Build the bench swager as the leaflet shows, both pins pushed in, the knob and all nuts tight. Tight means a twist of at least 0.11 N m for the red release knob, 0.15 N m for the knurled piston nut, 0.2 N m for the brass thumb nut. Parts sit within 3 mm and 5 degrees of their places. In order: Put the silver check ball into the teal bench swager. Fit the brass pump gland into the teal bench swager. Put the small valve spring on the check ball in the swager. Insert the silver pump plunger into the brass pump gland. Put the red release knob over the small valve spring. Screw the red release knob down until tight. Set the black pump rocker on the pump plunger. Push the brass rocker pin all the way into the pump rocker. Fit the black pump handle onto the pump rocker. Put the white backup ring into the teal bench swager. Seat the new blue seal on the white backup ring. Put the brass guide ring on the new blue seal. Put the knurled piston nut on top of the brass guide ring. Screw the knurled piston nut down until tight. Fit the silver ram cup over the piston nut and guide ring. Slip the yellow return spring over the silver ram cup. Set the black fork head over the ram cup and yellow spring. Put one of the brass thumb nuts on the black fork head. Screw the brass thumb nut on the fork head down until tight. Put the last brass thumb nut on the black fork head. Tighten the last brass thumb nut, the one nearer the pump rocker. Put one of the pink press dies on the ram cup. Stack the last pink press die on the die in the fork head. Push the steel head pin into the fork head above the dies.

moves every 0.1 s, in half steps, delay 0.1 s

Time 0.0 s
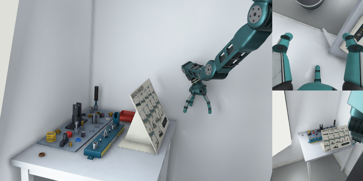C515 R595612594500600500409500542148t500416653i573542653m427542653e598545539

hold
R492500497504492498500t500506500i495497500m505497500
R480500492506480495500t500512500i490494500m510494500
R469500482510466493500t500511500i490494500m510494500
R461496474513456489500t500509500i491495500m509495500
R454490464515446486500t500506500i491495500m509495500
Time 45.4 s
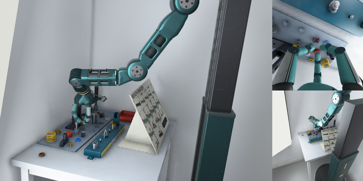C515 R442619531496600502467501406015t500483651i512507650m486508650e503548518

R470510406497432505500
R475512418497438505500
R478516431497448505500
R485526454497466503500
R492534475498482500500
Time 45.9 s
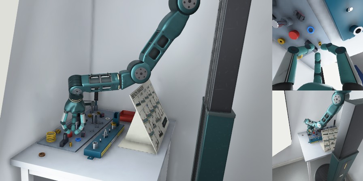C515 R436623510493600497521499402023t500480652i517510652m483510652e505549510

R496526491498494500500
hold
hold
hold
R500512502
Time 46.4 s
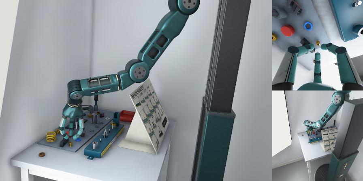C515 R435627508493600496525498403023t500480652i517510652m483510652e504548509

R500524500
R500530500
R498528500
R500524500
R502518500
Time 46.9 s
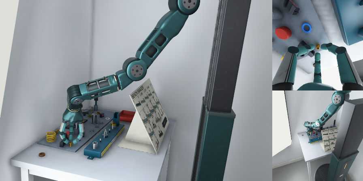C515 R435633508493600496525498403023t500480652i517510652m483510652e501546508

hold
R500504500
hold
hold
Rt500502500i498499500m502499500
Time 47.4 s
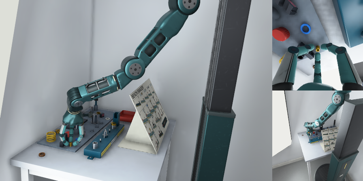C515 R435635508493600496525498403023t500480652i517510652m483510652e499544507

Rt500504500i496498500m504498500
Rt500504500
Rt500504500i496498500m504498500
Rt500504500i496498500m504498500
Rt500504500i496498500m504498500
Rt500504500i496498500m504498500
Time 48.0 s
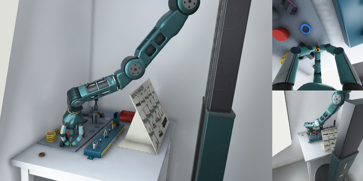C515 R435635508493600496525498403013t500486652i513507652m487507652e499544507

Rt500501500i499500500m501500500
Rt500503498i494497497m506497497
Rt500507495i489494493m511494493
R500498500t500510494i486492491m514492491
R500490500
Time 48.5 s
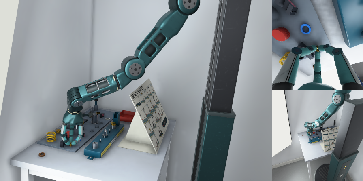C515 R435635508493600496525498403008t500488651i510506652m490506652e499545507

R500480500t500509496m512493493
R500472500
R500468500i488493493
R500478502
hold
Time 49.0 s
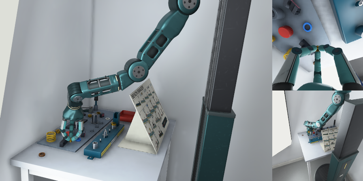C515 R435629508493600496525498403007t500488651i510506652m490506652e503547508

R500500500
hold
R501498498
R507484496502498500500
R519470494504494499500
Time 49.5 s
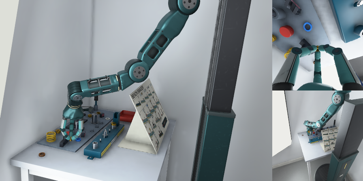C515 R435628507493600496525498403007t500488652i510506652m490506652e503547509

R540464485505488497500
R561466478507484494500
R580468471508478492500
R589472467510474491500
R585478468508476492500
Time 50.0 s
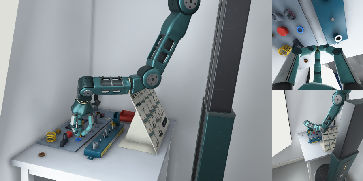C515 R449619502497600501539502408007t500488652i510506652m490506652e517554509

R574488473506480492500
R549504482505484495500
R528520489503490495500
R511518495
hold
